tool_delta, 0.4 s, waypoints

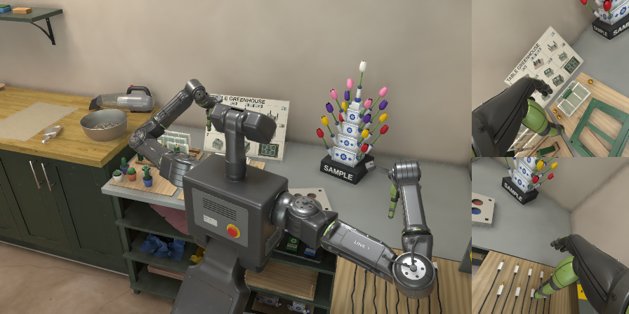R 512 811 997, 0 100 0, 54 0 84, 96, tips 15 -12 123, 21 106 124, 4 106 125, -13 107 122, -28 104 102. L -98 780 1528, 0 100 0, -54 0 -84, 75, tips 15 -2 125, 23 -90 125, 6 -93 125, -10 -40 66, -21 -39 60. Base. Camera 1065, -1 53 85, 100 1 0

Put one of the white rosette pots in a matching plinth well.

R501499499500500500500 L419550529501501498484t500488500i500508500m500510500r500500499l500499499 B500500500
